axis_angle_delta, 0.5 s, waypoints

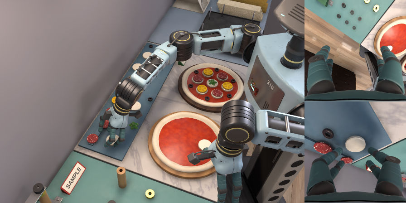R 670 -31 45, 41 8 -91, -19 98 0, 57, tips 18 -36 131, 19 37 131, -19 36 131, -19 -36 131. L 417 318 266, 0 0 -100, 0 -100 0, 112, tips 19 66 131, 19 -66 131, -19 -66 131, -19 66 131. Base. Camera 676 659 964, -16 -66 -73, -98 22 2

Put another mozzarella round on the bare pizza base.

right position: -0.2 0.0 -1.3; rotation: 0.34 -0.87 -0.36 0.1; gripper: 5.7; thumb: 0.0 0.0 0.0; index: 0.0 0.0 0.0; middle: 0.0 0.0 0.0; ring: 0.0 0.0 0.0
left position: 0.0 0.0 0.0; rotation: 0.78 -0.62 0.03 0.1
